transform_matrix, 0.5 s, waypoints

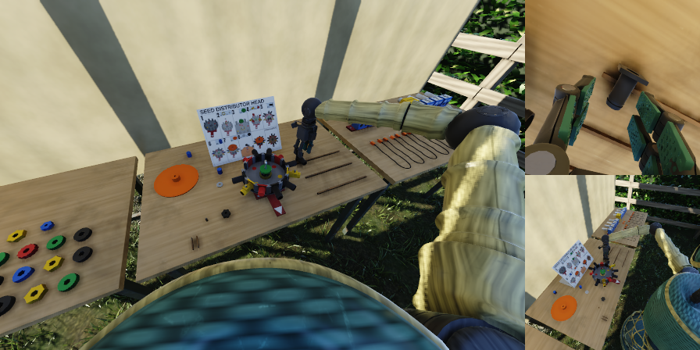R 819 -259 900, 0 0 -100, 49 -87 0, 50. Base. Head -4 48. Camera 129 -6 1493, 67 -4 -74, -6 -100 0
matrix: 0.871 0.492 -0.004 0.819 0.492 -0.871 0.003 -0.259 -0.002 -0.005 -1.000 0.900; gripper: 0.050
base: 0.000 0.000 0.000
head: -0.064 0.838

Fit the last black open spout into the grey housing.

matrix: 0.952 0.306 -0.006 0.820 0.306 -0.952 0.001 -0.275 -0.006 -0.002 -1.000 0.881
